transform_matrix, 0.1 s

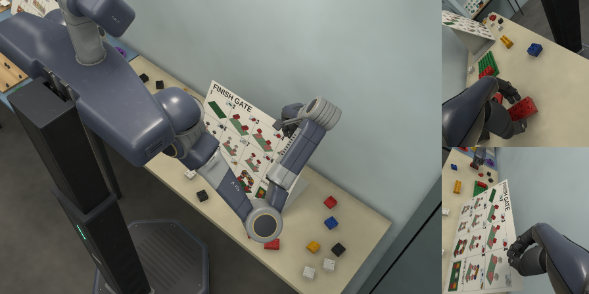R 403 -321 314, 0 0 -100, 50 87 0, 0, tips 15 42 123, 24 50 125, 7 51 124, -10 42 61, -22 40 55. L 322 446 26, 0 0 -100, 6 100 0, 38, tips 15 -20 124, 24 -73 126, 6 -74 126, -10 -40 67, -21 -39 60. Base. Camera -324 -727 1328, 44 41 -80, 68 -73 -1
right matrix: -0.866 0.501 0.004 0.403 0.501 0.866 -0.002 -0.321 -0.005 0.000 -1.000 0.314; gripper: 0.000; thumb: 0.015 0.042 0.123; index: 0.024 0.050 0.125; middle: 0.007 0.051 0.124; ring: -0.010 0.042 0.061; little: -0.022 0.040 0.055
left matrix: -0.998 0.061 0.003 0.322 0.061 0.998 0.003 0.446 -0.003 0.003 -1.000 0.026; gripper: 0.038; thumb: 0.015 -0.020 0.124; index: 0.024 -0.073 0.126; middle: 0.006 -0.074 0.126; ring: -0.010 -0.040 0.067; little: -0.021 -0.039 0.060
base: 0.000 0.000 0.000

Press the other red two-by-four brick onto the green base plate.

right thumb: 0.015 0.043 0.123; index: 0.023 0.048 0.124; ring: -0.010 0.042 0.060; little: -0.021 0.040 0.055
left matrix: -0.998 0.061 0.004 0.322 0.061 0.998 0.005 0.446 -0.004 0.005 -1.000 0.018; gripper: 0.029; thumb: 0.015 -0.025 0.124; index: 0.024 -0.067 0.126; middle: 0.006 -0.069 0.125; little: -0.021 -0.039 0.059
